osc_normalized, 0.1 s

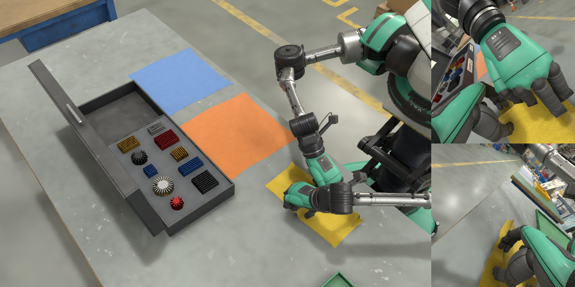R 540 0 16, 1 3 -100, 1 100 3, 36, tips 15 20 124, 23 70 125, 6 71 125, -10 41 66, -21 39 59. L 638 -1 16, 0 -1 -100, 1 100 -1, 31, tips 15 -21 125, 24 -67 126, 6 -68 125, -10 -40 66, -22 -39 60. Base. Camera 1171 340 1003, -38 -52 -76, -79 61 -2

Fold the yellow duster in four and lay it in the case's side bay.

[-0.003, 0.000, -0.003, 0.000, 0.000, 0.000, 0.40, 0.000, 0.000, 0.000, 0.000, -0.007, 0.000, 0.000, -0.007, 0.000, 0.000, 0.000, 0.000, 0.000, 0.000, 0.000, 0.000, 0.000, 0.000, 0.000, 0.000, 0.000, 0.59, 0.000, -0.010, 0.000, 0.000, 0.015, 0.000, 0.000, 0.010, 0.000, 0.000, 0.000, 0.000, 0.000, 0.000, 0.000, 0.000, 0.000, 0.000]
